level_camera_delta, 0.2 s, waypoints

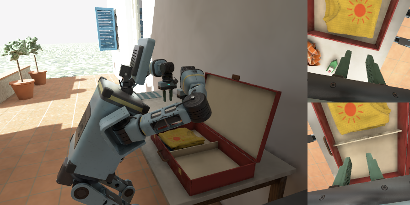R 178 389 1042, 1 100 0, 95 -1 33, 32. L 80 387 1242, 1 100 0, -94 1 -33, 32. Base. Camera 1480, -1 31 95, 100 3 0

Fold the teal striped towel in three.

R500500500 L500500500 B500509500
